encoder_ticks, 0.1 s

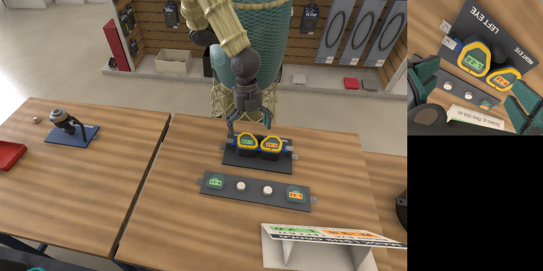R joints 156 10 29 122 -40 -30 42, 630 -28 128, 25 11 -96, -22 97 5, 112. Torso joints 525. Camera 1202 -102 758, -65 -10 -76, -8 100 -6
3827,2159,2376,3441,1590,1708,2531,112,525

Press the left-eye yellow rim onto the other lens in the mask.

3828,2188,2393,3458,1498,1719,2403,112,526
